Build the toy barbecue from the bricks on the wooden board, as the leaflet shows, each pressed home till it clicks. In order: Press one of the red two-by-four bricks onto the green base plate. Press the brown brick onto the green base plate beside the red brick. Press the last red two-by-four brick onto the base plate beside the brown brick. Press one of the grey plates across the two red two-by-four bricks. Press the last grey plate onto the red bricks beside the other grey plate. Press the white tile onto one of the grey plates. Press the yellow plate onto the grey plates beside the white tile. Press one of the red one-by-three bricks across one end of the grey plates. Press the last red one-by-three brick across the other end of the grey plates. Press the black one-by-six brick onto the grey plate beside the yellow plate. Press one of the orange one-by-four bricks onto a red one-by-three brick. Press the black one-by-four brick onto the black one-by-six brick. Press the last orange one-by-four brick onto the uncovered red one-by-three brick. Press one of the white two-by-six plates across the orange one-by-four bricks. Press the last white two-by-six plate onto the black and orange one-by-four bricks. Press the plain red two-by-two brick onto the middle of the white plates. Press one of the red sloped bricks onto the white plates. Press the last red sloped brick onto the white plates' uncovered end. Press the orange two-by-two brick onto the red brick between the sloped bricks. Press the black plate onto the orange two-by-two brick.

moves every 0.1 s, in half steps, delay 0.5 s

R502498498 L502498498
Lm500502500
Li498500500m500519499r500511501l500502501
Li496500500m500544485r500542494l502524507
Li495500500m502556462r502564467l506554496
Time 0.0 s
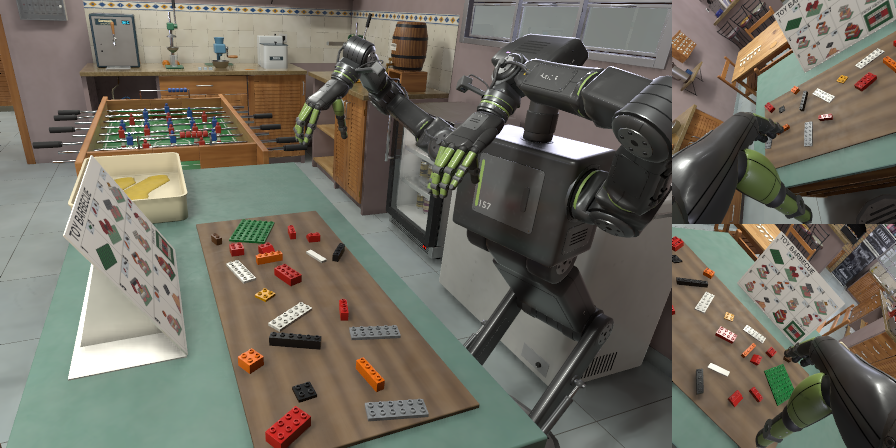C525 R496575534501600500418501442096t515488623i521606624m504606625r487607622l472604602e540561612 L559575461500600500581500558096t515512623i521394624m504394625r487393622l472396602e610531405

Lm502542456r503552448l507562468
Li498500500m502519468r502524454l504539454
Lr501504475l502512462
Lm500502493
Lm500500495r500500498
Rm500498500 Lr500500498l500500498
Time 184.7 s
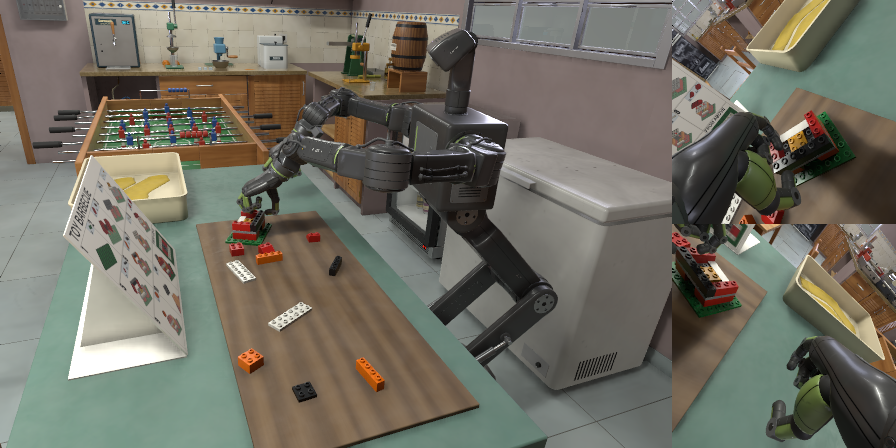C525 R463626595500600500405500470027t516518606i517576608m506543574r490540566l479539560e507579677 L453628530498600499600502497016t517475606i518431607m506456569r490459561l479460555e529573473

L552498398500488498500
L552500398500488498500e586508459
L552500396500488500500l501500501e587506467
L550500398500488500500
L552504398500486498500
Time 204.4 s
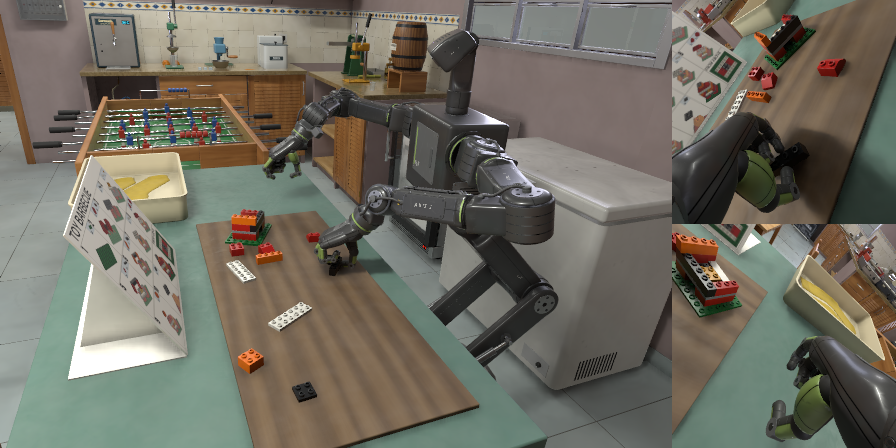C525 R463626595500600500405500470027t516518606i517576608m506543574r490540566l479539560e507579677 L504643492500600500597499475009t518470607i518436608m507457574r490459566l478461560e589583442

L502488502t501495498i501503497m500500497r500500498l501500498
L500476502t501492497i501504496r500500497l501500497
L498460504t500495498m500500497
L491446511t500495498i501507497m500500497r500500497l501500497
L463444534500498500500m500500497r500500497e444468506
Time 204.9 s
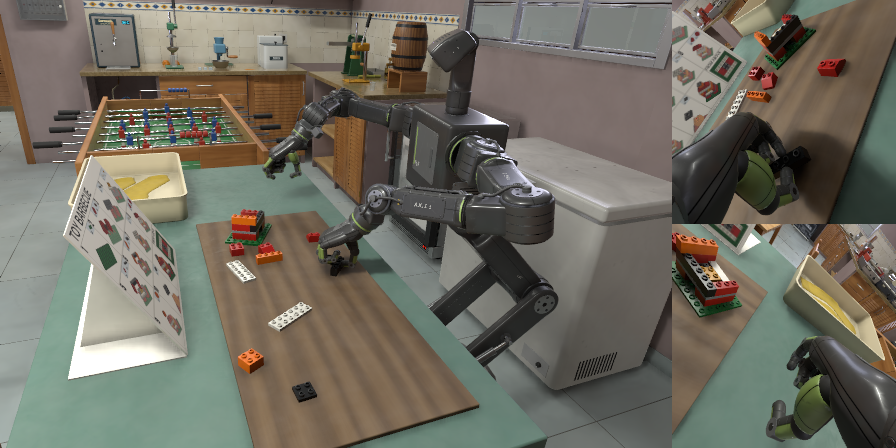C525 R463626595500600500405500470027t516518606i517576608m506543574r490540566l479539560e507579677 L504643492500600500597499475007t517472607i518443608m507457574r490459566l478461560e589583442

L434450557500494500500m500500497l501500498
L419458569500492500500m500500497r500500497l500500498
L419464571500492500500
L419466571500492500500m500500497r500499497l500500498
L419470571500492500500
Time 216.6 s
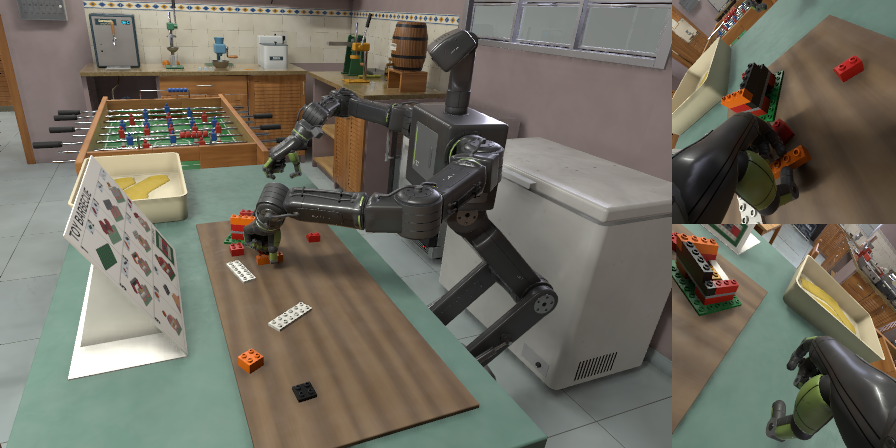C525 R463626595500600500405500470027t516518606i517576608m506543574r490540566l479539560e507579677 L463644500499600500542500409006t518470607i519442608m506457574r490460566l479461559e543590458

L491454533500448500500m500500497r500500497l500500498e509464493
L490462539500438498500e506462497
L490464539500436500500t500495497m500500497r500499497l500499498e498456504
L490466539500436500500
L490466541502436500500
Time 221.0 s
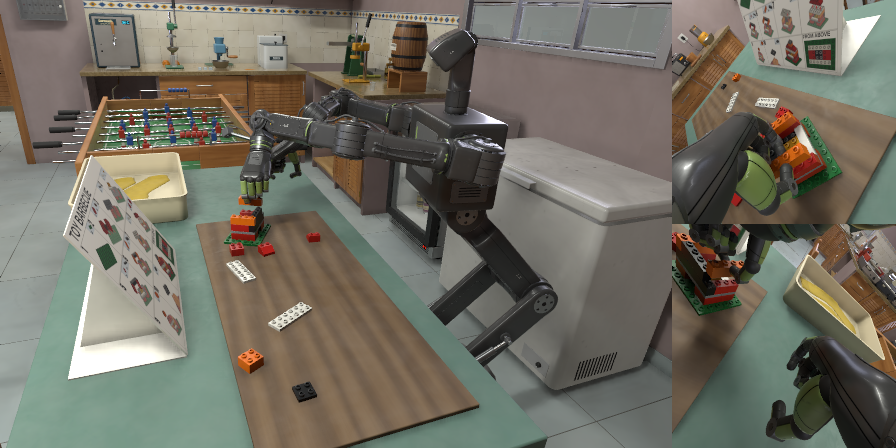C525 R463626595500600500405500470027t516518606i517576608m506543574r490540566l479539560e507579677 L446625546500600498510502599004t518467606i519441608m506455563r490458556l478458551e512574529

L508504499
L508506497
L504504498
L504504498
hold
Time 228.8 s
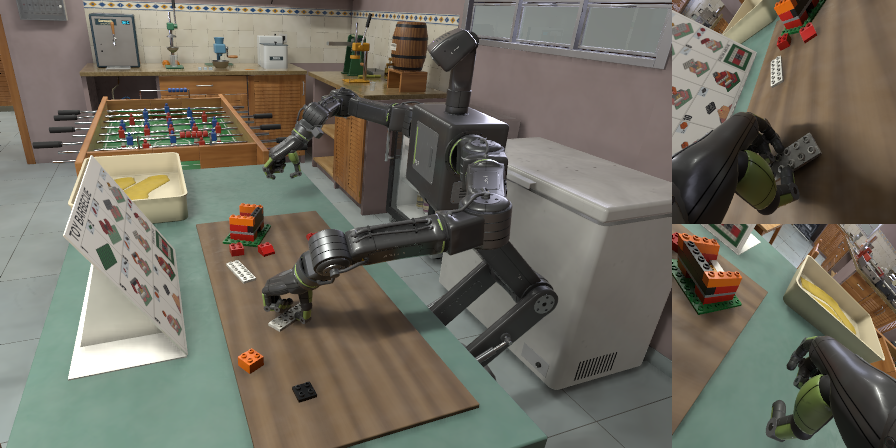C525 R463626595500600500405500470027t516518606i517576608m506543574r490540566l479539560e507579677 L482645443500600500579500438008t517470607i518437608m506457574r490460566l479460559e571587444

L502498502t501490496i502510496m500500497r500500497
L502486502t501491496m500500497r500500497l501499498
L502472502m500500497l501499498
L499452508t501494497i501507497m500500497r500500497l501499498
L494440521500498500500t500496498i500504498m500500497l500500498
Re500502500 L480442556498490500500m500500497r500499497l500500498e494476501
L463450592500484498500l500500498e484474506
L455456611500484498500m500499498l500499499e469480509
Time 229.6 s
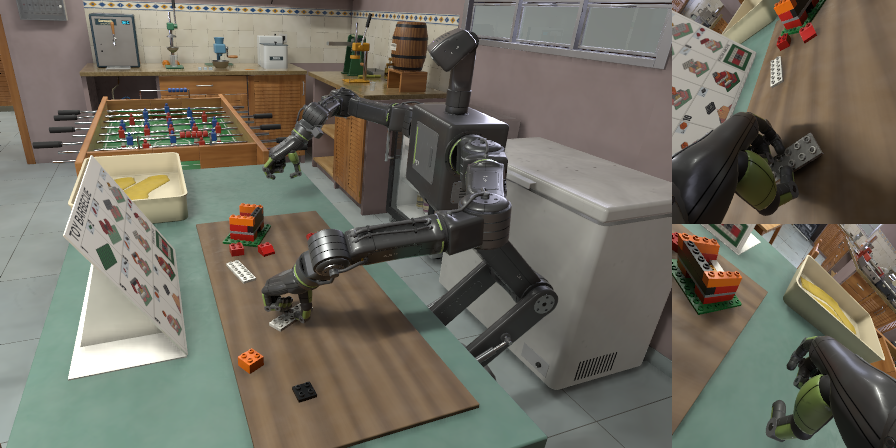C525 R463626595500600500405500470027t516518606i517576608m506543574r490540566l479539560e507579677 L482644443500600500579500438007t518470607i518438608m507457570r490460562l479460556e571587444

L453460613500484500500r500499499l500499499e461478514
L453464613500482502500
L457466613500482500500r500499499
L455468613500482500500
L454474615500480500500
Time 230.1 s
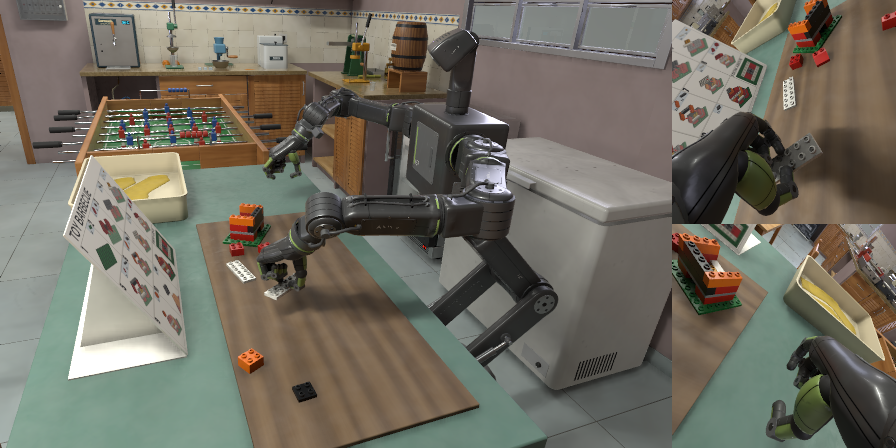C525 R463626594500600500405500470027t516518606i517576608m506543574r490540566l479539560e507579677 L477631454500600500583500444007t518469607i518438608m507457565r490459558l479459553e570582445

L453478613502480500500e430466545
L454482615502482500500
L453494613500482500500i501505497
L453506613500482500500
L457510605500482502500
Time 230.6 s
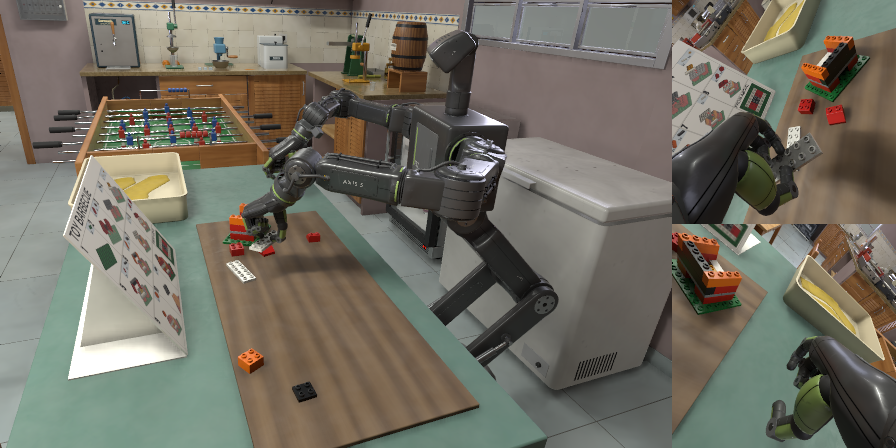C525 R463626595500600500405500470027t516518606i517576608m506543574r490540566l479539560e507580677 L463621485500600499591500458008t518469607i518438608m507456564r490458557l478458552e556575450

L462512596500484502500t500495497i501506497r499499499e440488577
L470512580500486500500t500494497i501507497m500499499e451492569
L476508559500490500500t501493496i502508496
L486510536500494502500t500494497i501507497l500500499
L494512519500496502500t500496498i501505498
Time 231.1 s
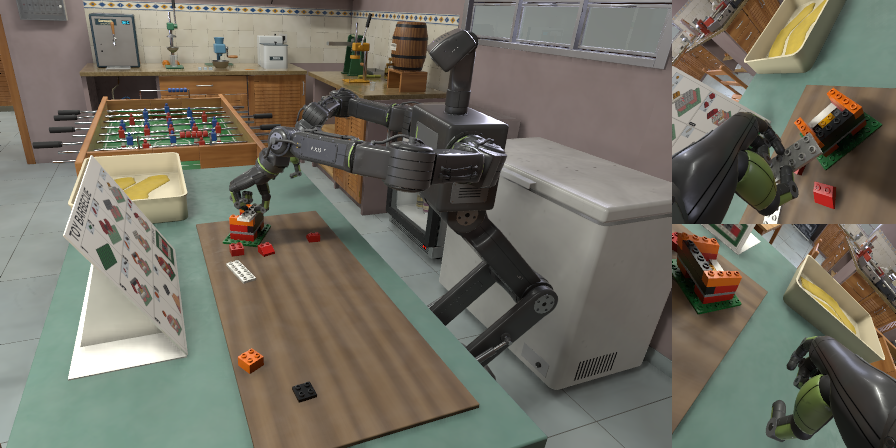C525 R463626595500600500405500470027t516518606i517576608m506543574r490540566l479539560e507579677 L451619513501600500596499473008t518469607i518438608m507456564r490458557l478458552e536569466

L499506506
L502500502m500501501l501500501
hold
hold
hold
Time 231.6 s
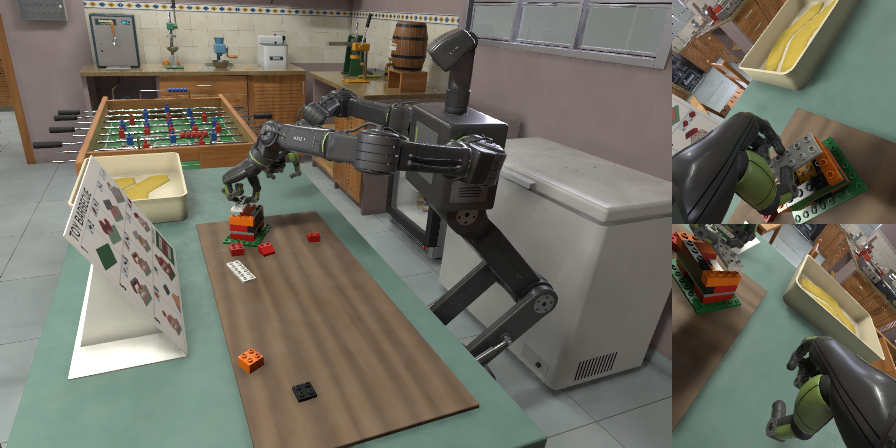C525 R463626595500600500405500470027t516518606i517576608m506543574r490540566l479539560e507579677 L440623536500600500599500485008t518469607i518438608m506455563r490457556l478458551e524568482

hold
L504498496
L503498494
hold
hold
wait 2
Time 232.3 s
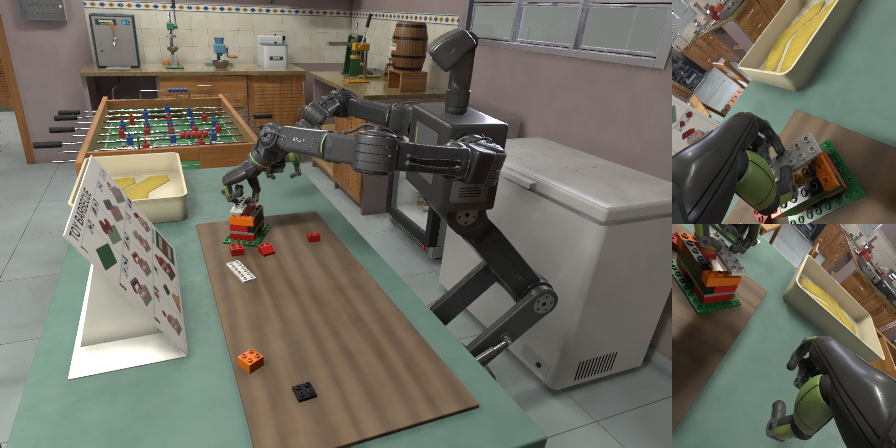C525 R463626595500600500405500470027t516518606i517576608m506543574r490540566l479539560e507579677 L440624537500600500599500486008t518469607i518438608m507456564r489457556l478458552e523568483

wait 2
L504500498500502502500
L504502498500504502500
L502504496500504502500
L497504494
L497506494
L498506496
L500510498
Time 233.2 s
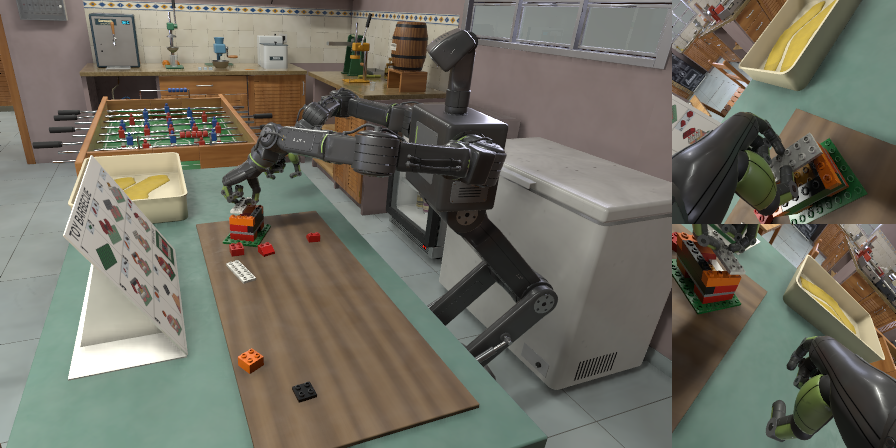C525 R463626595500600500405500470027t516518606i517576608m506543574r490540566l479539560e507579677 L440624536500600500599500486008t518469607i518438608m507456564r489457556l478458552e523569482

L502514498
L504520498i501506497
L504526498t500495498i501507497m500499499
Lt500494498i501508497
Lt500493498i501509497l500500499
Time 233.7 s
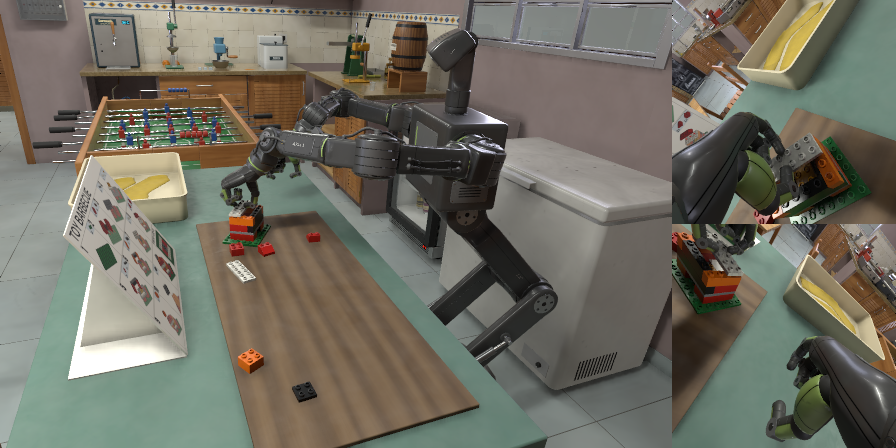C525 R463626595500600500405500470027t516518606i517576608m506543574r490540566l479539560e507579677 L439626535499600500599501484008t518469607i518438608m507456564r489457556l478458552e523570482

L502510498t501492497i502510496
L502502498
L504500500
hold
L504502500
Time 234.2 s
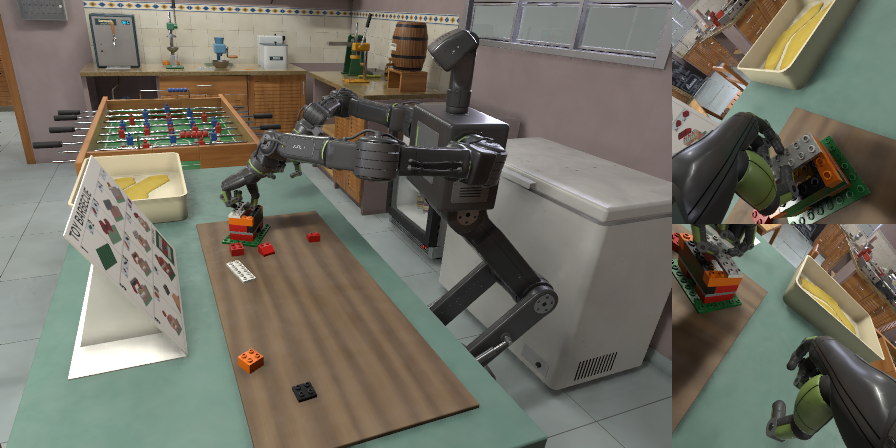C525 R463626595500600500405500470027t516518606i517576608m506543574r490540566l479539560e507579677 L439627535498600500599502484008t518469606i518437607m506455563r489457556l478458552e523571482

hold
Lt500493497i501507496
L504500500t500498499i500503499
Lt500501500i500499500
Lt500504501i500497500
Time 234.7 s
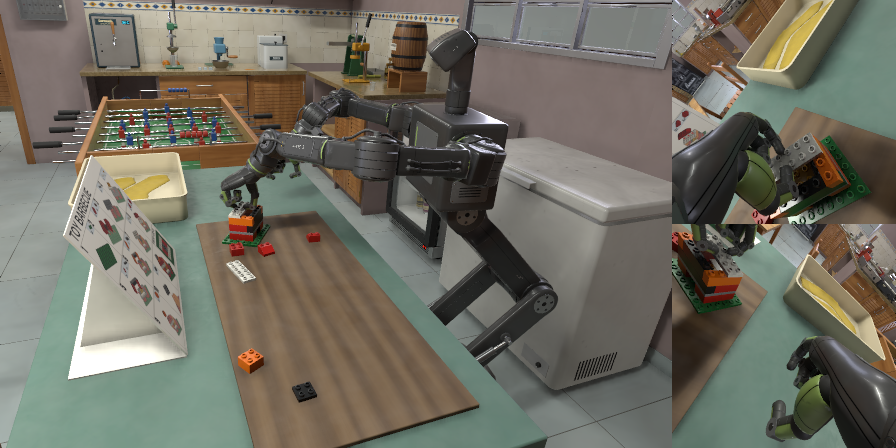C525 R463626595500600500405500470027t516518606i517576608m506543574r490540566l479539560e507579677 L439627535499600500599501484008t518469607i518438608m506455563r489457556l478458551e523571482

Lt500505502i500496500
Lt500504501
Lt500503500
L502500498
Lt500502500
L502498498t500502500
L502494498
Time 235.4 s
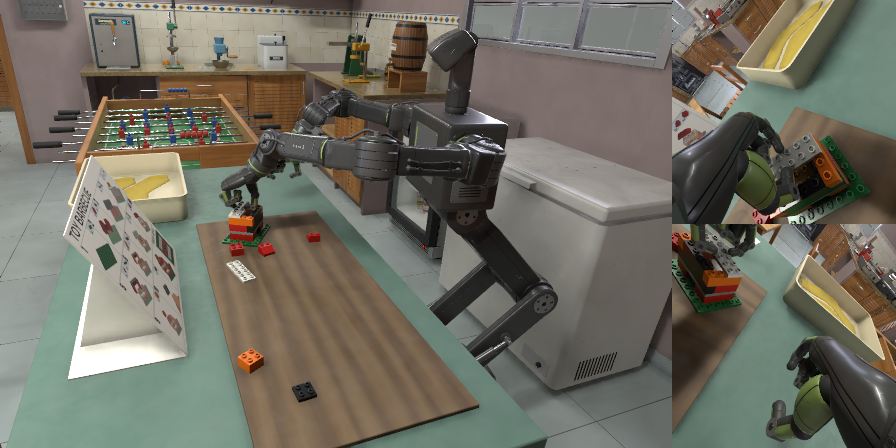C525 R463626595500600500405500470027t516518606i517576608m506543574r490540566l479539560e507579677 L439627535499600500599501484012t517472607i518435608m506455563r489457556l478458551e523571482

L502486498i500499501
L504476496500498500500t500499500m500501502r500501501l500501501e502484502
L506470483500492500500m500501505r500500503
L510468463500484500500m500500506r500501504l501502505
L515476432500472500500i499500499m500500506l501501504
L519488408500460500500m500500505r501503504l501502504
L522506397500456498500m500501505r500502504l501501505e532490460
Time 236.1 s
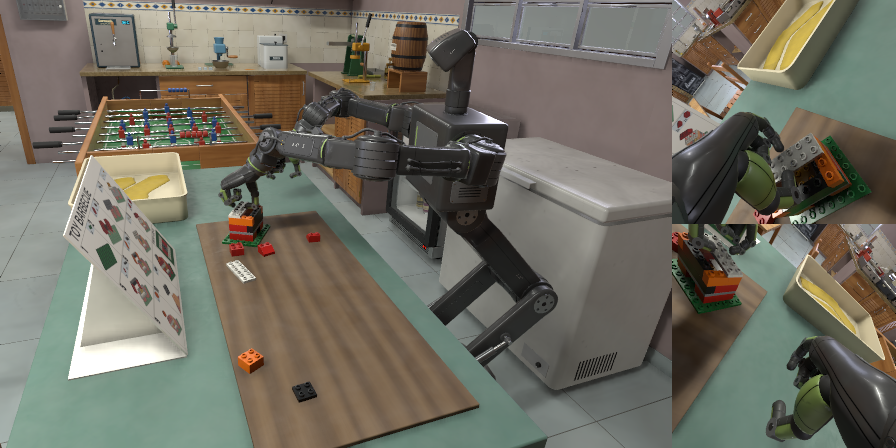C525 R463626595500600500405500470027t516518606i517576608m506543574r490540566l479539560e507579677 L439625535499600500599501484016t518475606i518434608m506455563r489457556l478458551e523571482

L522520399500456498500r500502504
L520532405500458498500r500500502
L519542410500460500500r500500502
L517546416500464500500
L516544424500466500500e512516483
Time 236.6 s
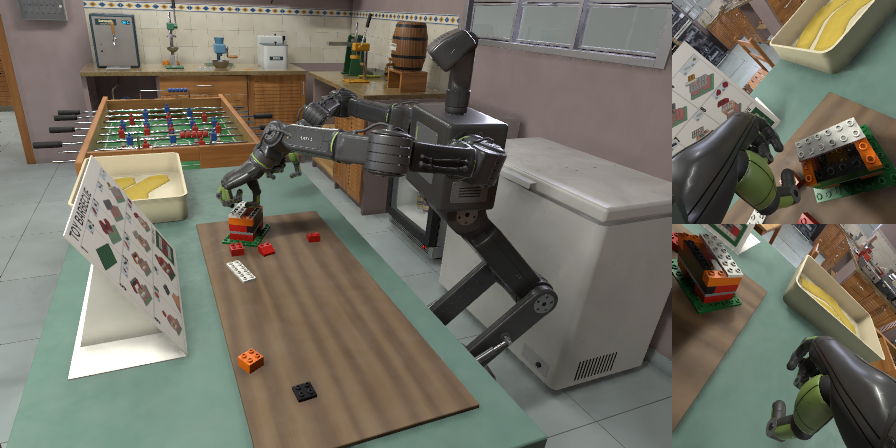C525 R463626595500600500405500470027t516518606i517576608m506543574r490540566l479539560e507579677 L443620518499600500600501510014t518474606i517433607m506456571r490460562l479461556e529566475

L512538440500472500500e507514489
L510530457500480500500e503512494
L507522475500488498500
L505514485
L504506496500498500500
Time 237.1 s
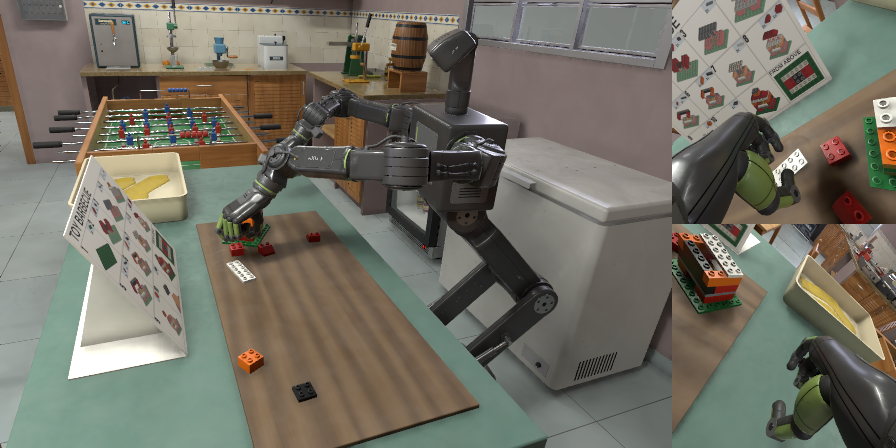C525 R463626595500600500405500470027t516518606i517576608m506543574r490540566l479539560e507579677 L448631493500600500589500546014t518474606i517433607m506456574r490460565l479461559e536569466

hold
hold
hold
hold
hold
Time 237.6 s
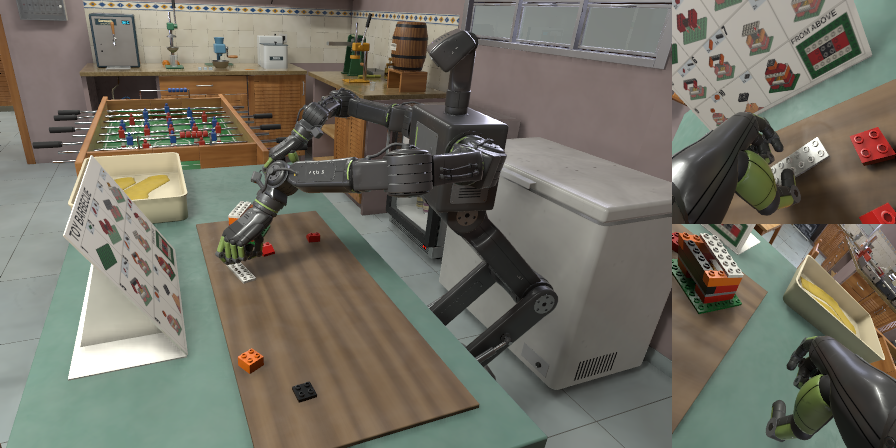C525 R463626595500600500405500470027t516518606i517576608m506543574r490540566l479539560e507579677 L450638484500600500582500558014t518474606i517433607m506456574r490460566l479461560e538572464

L500498502
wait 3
L500514502t499498500i500501500
L498528502t500495499i501504499m500500498r500499499l500499499
L498528500t500498500i500502500m499500500r500499500l500499500
L500518500t501495498i501504498m500500498r500499498l500499498
L502508502t500501501i500499501m500500502r500500501l500500501
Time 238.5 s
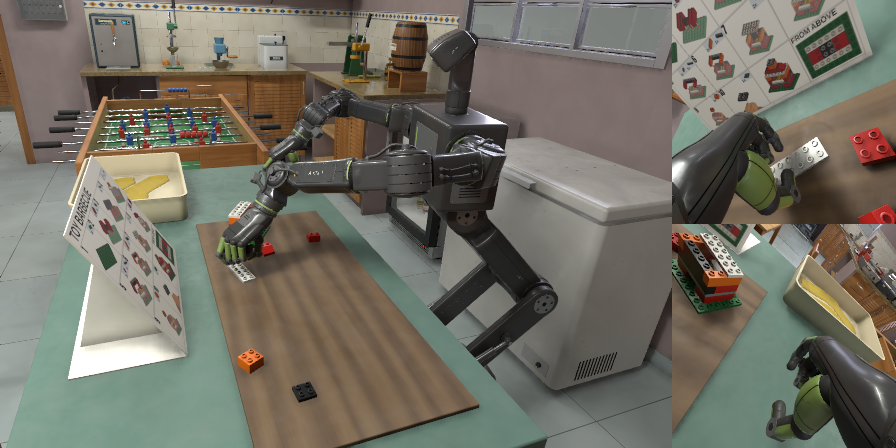C525 R463626595500600500405500470027t516518606i517576608m506543574r490540566l479539560e507579677 L450638485500600500581500558014t518474606i517433607m506456574r490460566l479461560e537572464

Lt500502501
L502502500m500500502
L502502500498500500500t500504502
hold
L504502502500500500500t499504503
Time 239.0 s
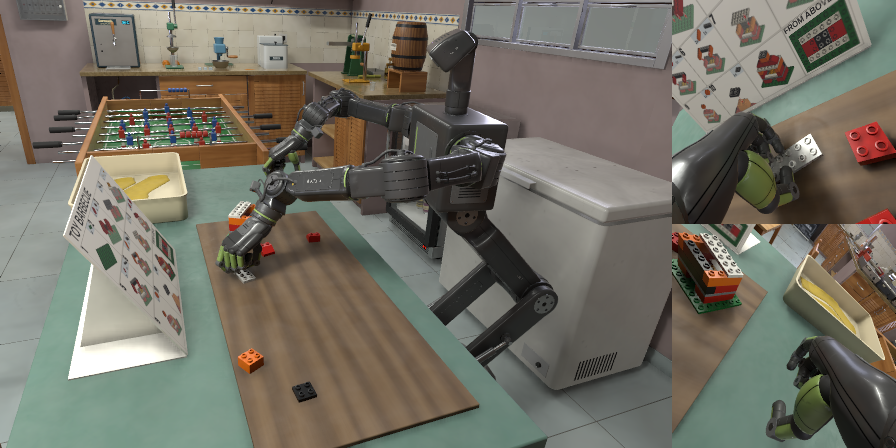C525 R463626595500600500405500470027t516518606i517576608m506543574r490540566l479539560e507579677 L449644485500600500581500558008t518469605i518437606m506456572r490459564l479460558e536575464

Lt500498502i500505500
hold
L504502500t500497501i500505500
L502502500t500497501i500500499
Li500500499
Lt500500499i501504498m500500499l500500499
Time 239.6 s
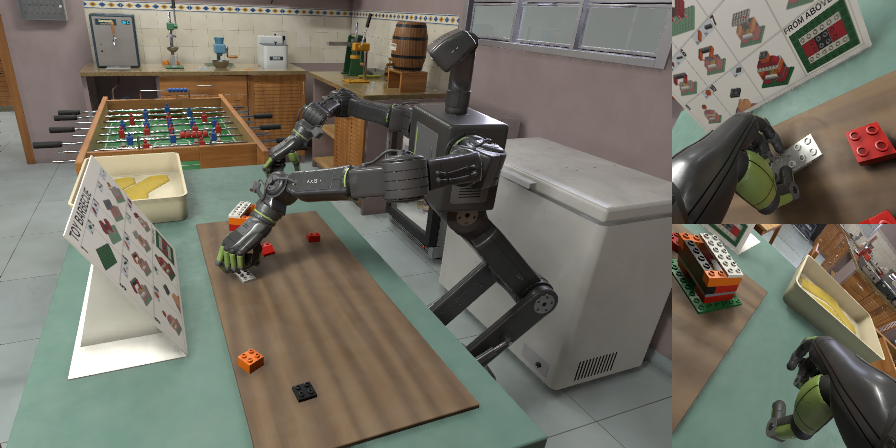C525 R463626595500600500405500470027t516518606i517576608m506543574r490540566l479539560e507579677 L449644485500600500581501558010t518470605i518435608m506456574r490460566l479461560e536575464

Lt500498498i501508497m500500497r500500497l500500497
Lt501495497i502510495l501500497
L502498500m500500497r500500497
L504488500t500495499i501507498m500500497r500500497l501499498
L502474502t499503503i499494504m500500502r500500502l500500502
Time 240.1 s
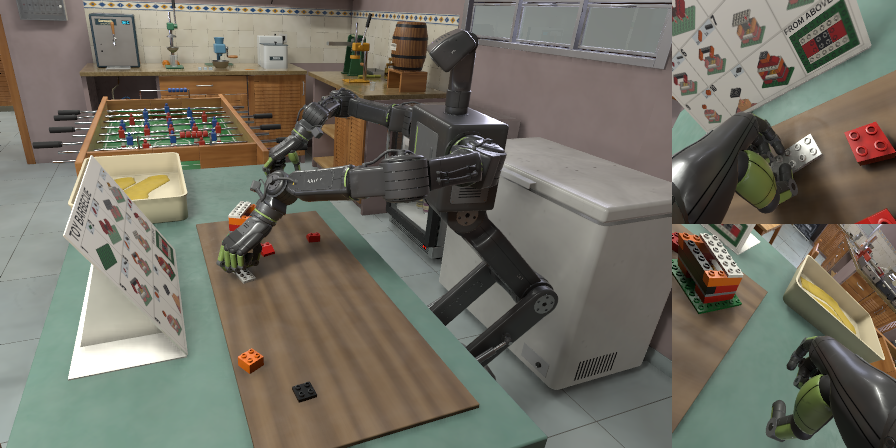C525 R463626595500600500405500470027t516518606i517576608m506543574r490540566l479539560e507579677 L449644485500600500581500558005t518467606i518438608m506457574r490460566l479461560e536575464

L502456504500502500500m500501503r500500502l500500502
L502454504r500499503l500501503
L502472502m500500502r500500502
Lm500499501
hold
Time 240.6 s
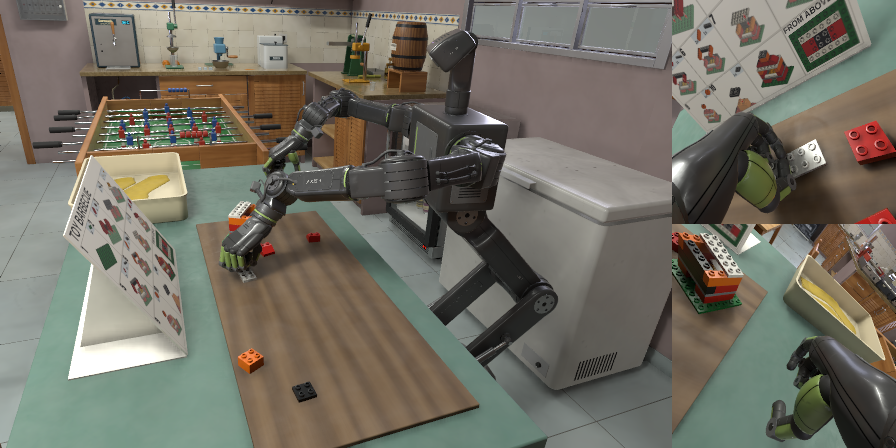C525 R463626595500600500405500470027t516518606i517576608m506543574r490540566l479539560e507579677 L449643485500600500581500558000t518461603i520447604m506457570r490460562l479460557e536575464

L502502500500502500500t500507501i499494500
L504510502500506500500
L506518501500510500500t500505500
L508522501500512500500
L508522501500512500500
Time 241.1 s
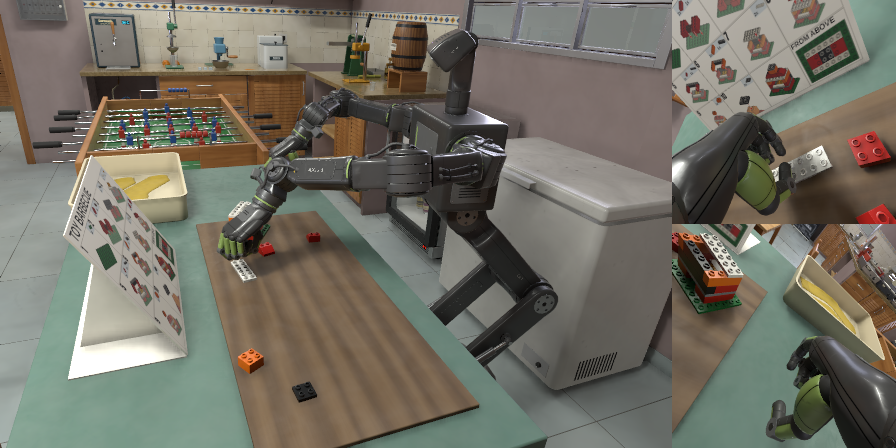C525 R463626595500600500405500470027t516518606i517576608m506543574r490540566l479539560e507579677 L449636485500600500582500557002t517465606i518440608m506457574r490460566l479461559e537572464

L504520502
L502516500
L500512502
L502508502
L502502500
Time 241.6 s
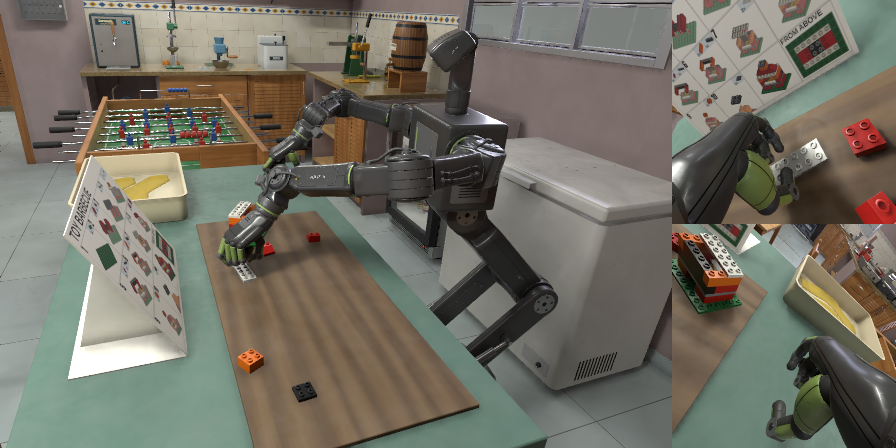C525 R463626595500600500405500470027t516518606i517576608m506543574r490540566l479539560e507579677 L450641486500600500586500551011t517472606i518434608m506456574r490460566l479461559e538574463

hold
hold
L502502500t500495500i500504500
L504502500
Lt500498500i500504501
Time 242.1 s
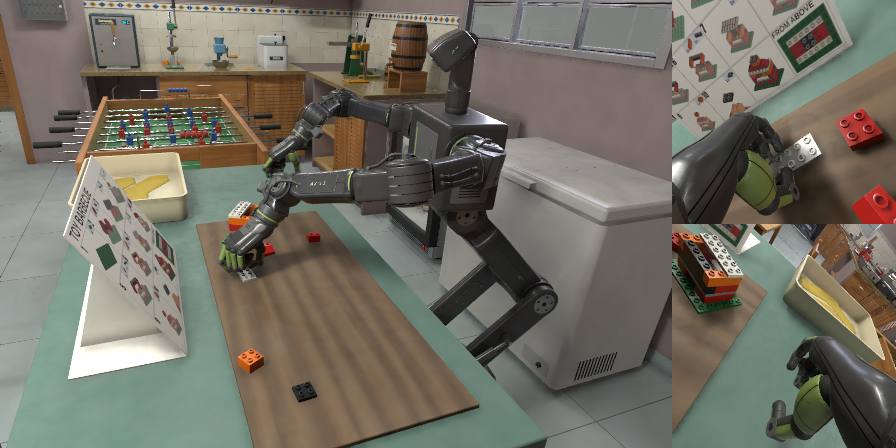C525 R463626595500600500405500470027t516518606i517576608m506543574r490540566l479539560e507579677 L450644486500600500587500549011t517472606i518434607m506456574r490460566l479461559e538576462

L502502500t501500499i500500501
L502502500500500500500t501497498i501503499m500500498r500500499l500500499
Lt501493496i501506497m500500497r500500497l501500497
L502502500t501491497i501507497m500500497
L502500500t501491496i501508497m500500497r500500497
L502490500m500500497r500500497l501500497
L502478500m500500497
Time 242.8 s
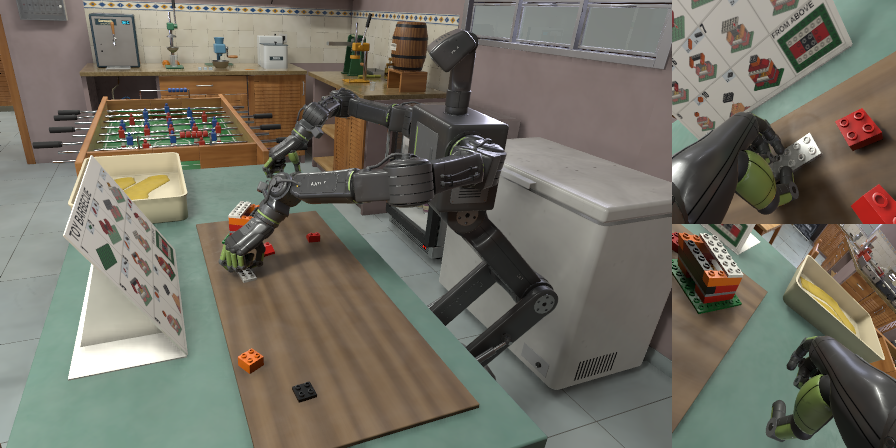C525 R463626595500600500405500470027t516518606i517576608m506543574r490540566l479539560e507579677 L450644486500600500587500549008t517470606i518438607m506456574r490460566l479461559e538576462

L502456502t501494497i501506497m500500497r500500497
L501440510500504502500t501495498i501505498m500500497r500500497l500500498e504470502
L500428538500516500500m500500497e499464508
L499422566500526500500t500495498m500500497r500499498l500499498e491468515
L498422583500530500500e486468522
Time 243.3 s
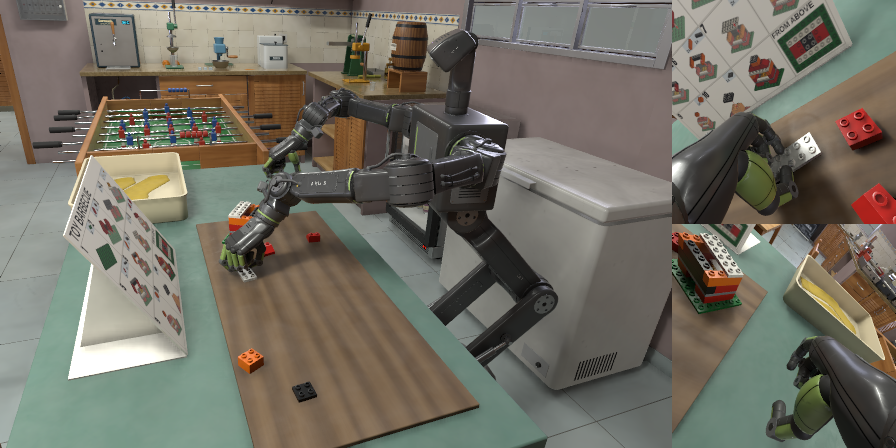C525 R463626595500600500405500470027t516518606i517576608m506543574r490540566l479539560e507579677 L450643486500600500587500549007t517469606i518437608m507456569r490460561l480461555e538576462

L499430589500534500500e483468526
L498456595500538500500m500499499r499499499l500499499e477480531
L497480605500540500500e469494535
L497498603500538500500e466504538
L496506593502536500500m500499499r500499499l500499499e469508535
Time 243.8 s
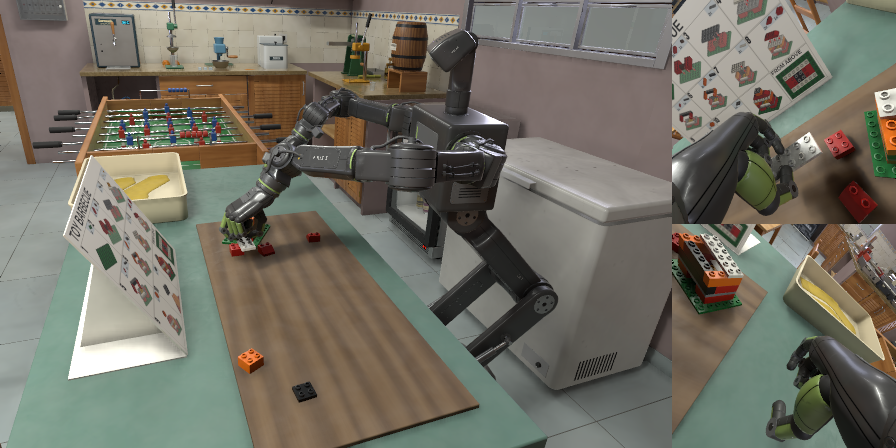C525 R463626595500600500405500470027t516518606i517576608m506543574r490540566l479539560e507579677 L449626496500600500593500537007t517469606i518438608m507456564r491460558l479460552e539569463

L498512575502530500500
L500510556500522502500
L502510536500514502500r500499499
L502510518i501506497
L503506506502502500500
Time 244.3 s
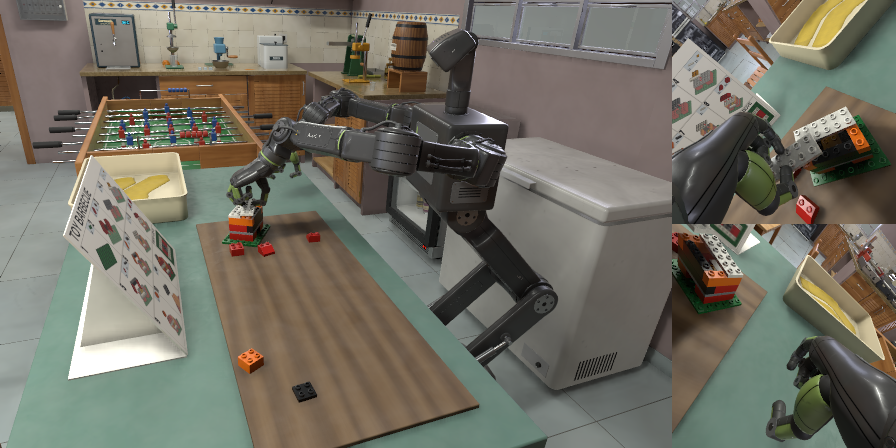C525 R463626595500600500405500470027t516518606i517576608m506543574r490540566l479539560e507579677 L448619523500600500600500502008t517469607i518438608m507455563r490459557l479459551e532564472

hold
L502498498
hold
hold
hold
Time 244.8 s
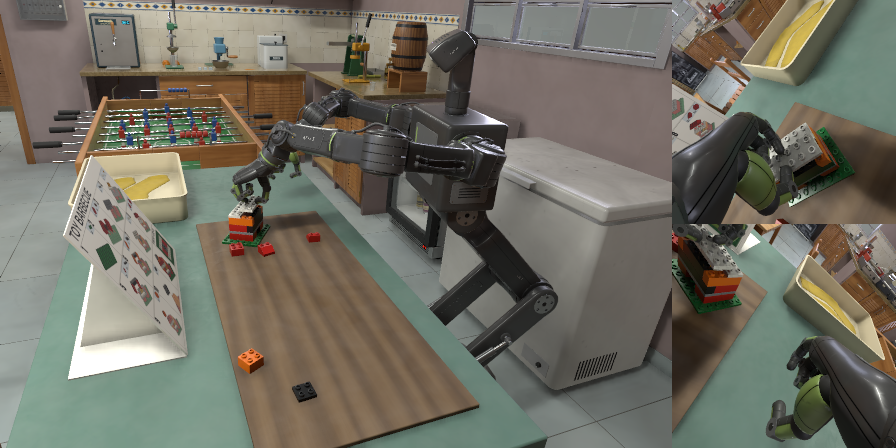C525 R463626595500600500405500470027t516518606i517576608m506543574r490540566l479539560e507579677 L447622535500600500599500487008t517469607i518438608m507455562r490457556l478458551e527567478

hold
L504498496
hold
hold
L502498500
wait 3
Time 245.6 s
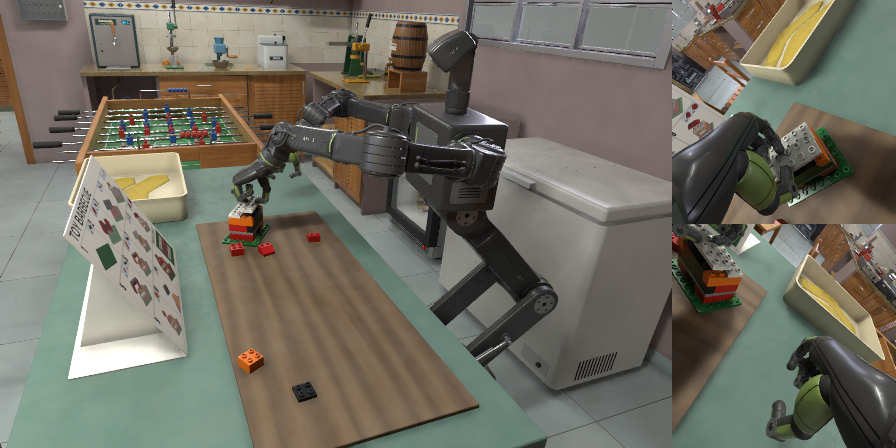C525 R463626595500600500405500470027t516518606i517576608m506543574r490540566l479539560e507579677 L447622535500600500599500487008t517469607i518438608m507455562r490457556l478458551e527567477

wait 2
L504502500500504500500
L506506501
L506508501500504500500
L504506500
L502504498
L502504496
L500504496
L496504498
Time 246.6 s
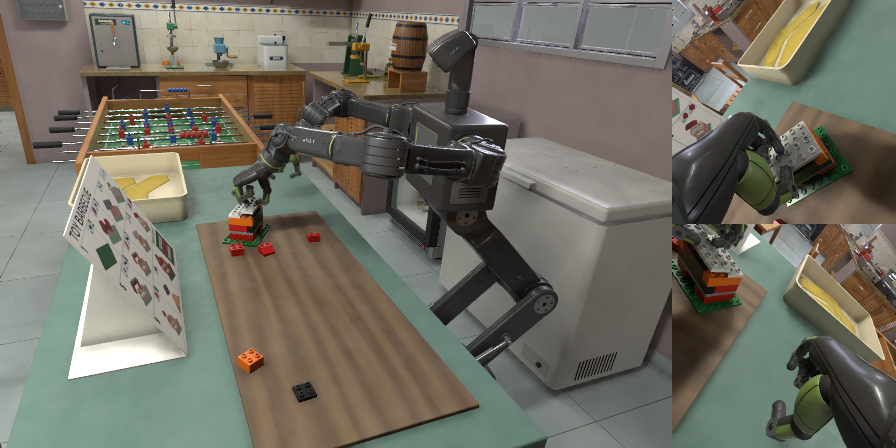C525 R463626595500600500405500470027t516518606i517576608m506543574r490540566l479539560e507579677 L448624535500600500599500485008t517469607i518438608m507455562r490457556l478458551e527568477

L498502498
L500502498
L502504496
L502506498t500496499i501505498
L502510498t500495498i501506497
